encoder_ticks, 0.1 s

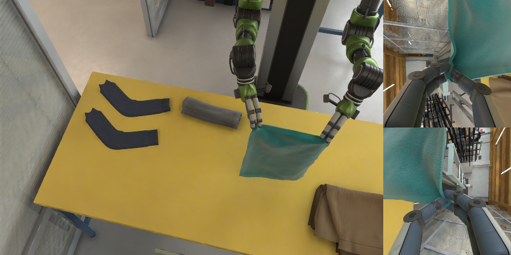R joints -4 13 107 11 -90 -18, 691 -110 1217, 86 41 -30, 28 13 95, 0, tips 0 -7 145, 12 2 147, -12 1 147. L joints -1 13 107 13 -90 -20, 691 127 1217, 86 -41 -30, -28 12 -95, 0, tips 0 8 146, 12 -3 147, -12 -3 147. Torso joints 828. Base. Camera 1324 -147 2328, -45 -14 -88, -23 97 -3
2005,2196,3269,2178,1026,1842,0,0,-7,145,12,2,147,-12,1,147,2032,2195,3271,2194,1020,1818,0,0,8,146,12,-3,147,-12,-3,147,828,0,0,2048

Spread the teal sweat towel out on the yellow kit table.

2005,2196,3270,2177,1026,1841,0,0,15,134,12,-14,138,-12,-16,138,2032,2195,3271,2194,1020,1818,0,0,-15,133,12,14,138,-12,15,138,828,0,0,2048
